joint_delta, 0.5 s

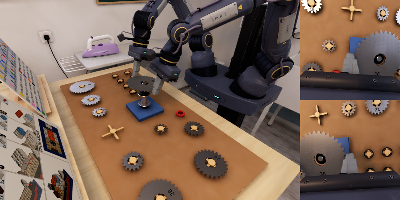R joints -2 31 16 91 -34 51 35, 551 -133 155, 28 10 -95, -4 -99 -11, 0. L joints -25 38 -4 85 -18 48 30, 557 33 152, 27 -15 -95, -3 -99 14, 0. Torso joints 509. Base. Camera 881 472 482, -46 -69 -56, -83 56 0

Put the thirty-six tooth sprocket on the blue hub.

R501506499500499492500500 L504505502499503494498501 B500500500
